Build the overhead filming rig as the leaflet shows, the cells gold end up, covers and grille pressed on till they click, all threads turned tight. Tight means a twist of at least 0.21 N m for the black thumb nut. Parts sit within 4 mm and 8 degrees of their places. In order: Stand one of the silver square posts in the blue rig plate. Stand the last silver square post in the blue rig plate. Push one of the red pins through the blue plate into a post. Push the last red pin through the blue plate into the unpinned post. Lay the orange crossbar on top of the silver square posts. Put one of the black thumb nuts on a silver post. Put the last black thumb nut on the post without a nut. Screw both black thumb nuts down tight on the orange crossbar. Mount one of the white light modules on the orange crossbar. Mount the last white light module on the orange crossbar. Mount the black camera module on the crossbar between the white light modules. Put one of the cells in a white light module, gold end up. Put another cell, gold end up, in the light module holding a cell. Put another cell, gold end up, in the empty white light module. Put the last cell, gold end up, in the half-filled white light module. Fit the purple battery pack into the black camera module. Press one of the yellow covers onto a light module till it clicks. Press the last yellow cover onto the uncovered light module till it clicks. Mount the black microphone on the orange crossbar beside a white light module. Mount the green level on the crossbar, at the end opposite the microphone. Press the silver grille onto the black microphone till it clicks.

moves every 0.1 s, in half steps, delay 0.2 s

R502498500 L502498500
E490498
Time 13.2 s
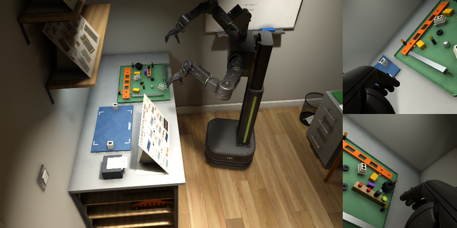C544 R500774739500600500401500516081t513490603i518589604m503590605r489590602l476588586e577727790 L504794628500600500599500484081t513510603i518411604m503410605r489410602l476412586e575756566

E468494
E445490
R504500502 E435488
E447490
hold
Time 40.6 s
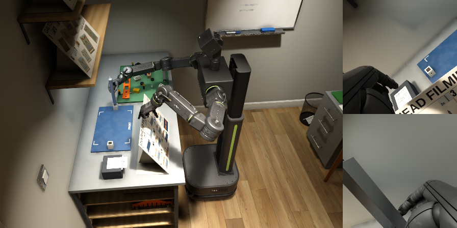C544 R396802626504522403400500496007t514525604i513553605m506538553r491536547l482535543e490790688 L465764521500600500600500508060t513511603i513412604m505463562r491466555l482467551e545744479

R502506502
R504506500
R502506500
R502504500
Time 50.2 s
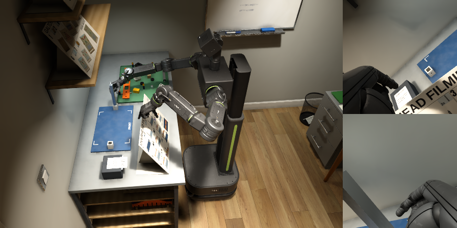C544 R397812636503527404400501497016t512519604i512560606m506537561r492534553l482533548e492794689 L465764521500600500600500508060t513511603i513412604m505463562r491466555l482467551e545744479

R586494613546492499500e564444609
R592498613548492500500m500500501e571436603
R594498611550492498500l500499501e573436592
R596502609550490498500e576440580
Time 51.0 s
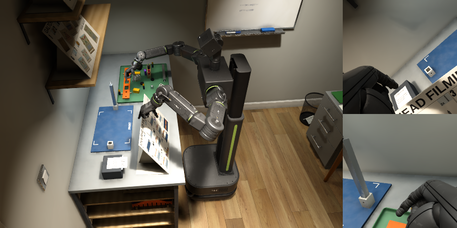C544 R423812671510570429401505491016t512519604i512560606m505536562r492534555l482532550e513777720 L465764522500600500600500508060t513511603i513412604m505463562r491466555l482467551e545744479

R601508604552492498500
R601510602552492496500
R601512600550492496500
R601516600550492496500
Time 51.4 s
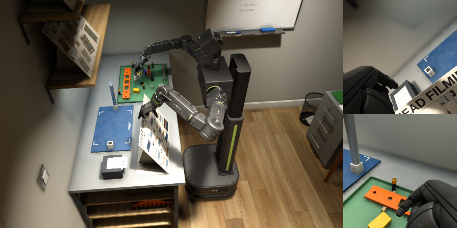C544 R438814688512586451401508489016t512519604i512560606m505536562r492534555l482532550e527770728 L465764522500600500600500507060t513511603i513412604m505463562r491466555l482467551e545744479

R603518598551492494500
R603522598553494494500
R603524598553494494500
R601528596552494496500
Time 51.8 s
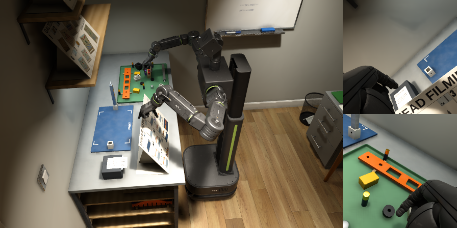C544 R454817705516596477402513489016t512519604i512560606m505536562r492534555l482532550e541764732 L465764522500600500600500508060t513511603i513412604m505463562r491466555l482467551e545744479

R596534589550494496500
R588538581548496496500
R571544567540496495500
R556548552532496496500e530492498
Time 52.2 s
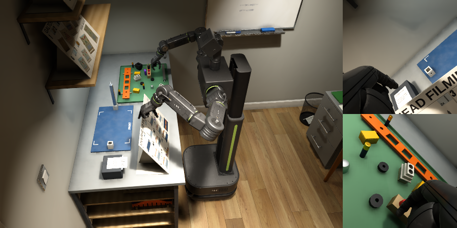C544 R470822721518598505402518491016t512519604i512560606m505536562r492534555l482532550e555758733 L465764522500600500600500508060t513511603i513412604m505463562r491466555l482467551e545744479

R536548535520498497500e510498499
R523542520e502504500
R513530509
hold
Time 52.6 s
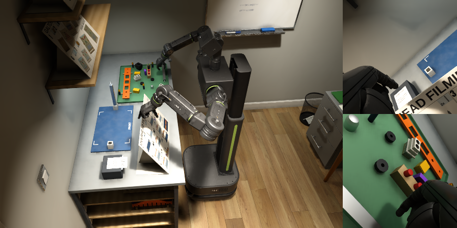C544 R478830729519596522403521493016t512519604i512560606m505536562r492534555l482532550e561755733 L465764522500600500600500508060t513511603i513412604m505463562r491466555l482467551e545744479

hold
hold
hold
hold
hold
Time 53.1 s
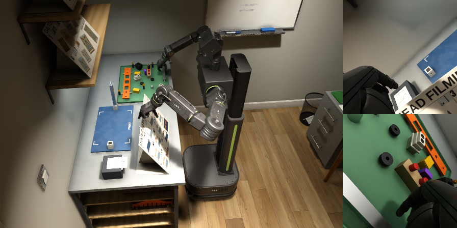C544 R479833730520595523403522493016t512519604i512560606m505536562r492534555l482532550e561755733 L465764522500600500600500508060t513511603i513412604m505463562r491466555l482467551e545744479

hold
R500500498
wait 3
R506514502502500500500
R508528507t500502500i500496500
R509536509t500505500i500494500
R507532509i500494500
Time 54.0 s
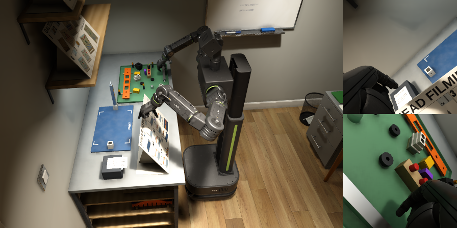C544 R479833730520595523403522493016t512519604i512560606m505536562r492534555l482532550e560755733 L465764522500600500600500508060t513511603i513412604m505463562r491466555l482467551e545744479

R508522507t500504500i500493500
Rt500504500i501493500
R504506500t501500500i500497499
R502504500t501508498i502490497m500500499l500501499
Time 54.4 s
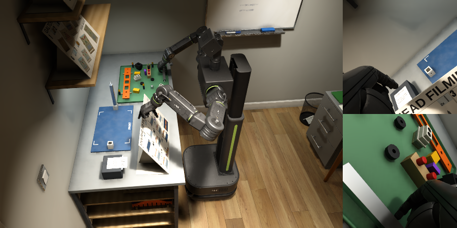C544 R480839732520595524403522493009t512523605i513554606m505537562r492534555l482532550e559756733 L465764522500600500600500508060t513511603i513412604m505463562r491466555l482467551e545744479

R502504500t502516495i503483494m500500497r500500498l501500498
Rt502522493i504480492l501500498
Rm500500497r500500497l501500498
Rm500500497l501500498
